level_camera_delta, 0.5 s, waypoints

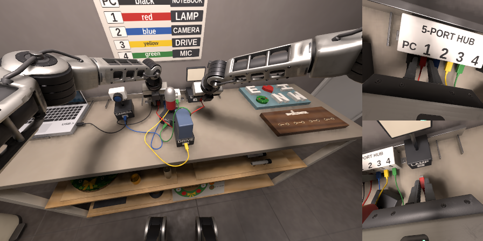R 93 335 476, -9 82 57, 99 0 15, 11. L -121 392 513, -4 96 28, 99 0 14, 26. Base. Head 0 46. Camera 422, 0 72 70, 100 0 0

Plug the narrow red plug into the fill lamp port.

R501529495500500500489 L492430491501500500500 E499500
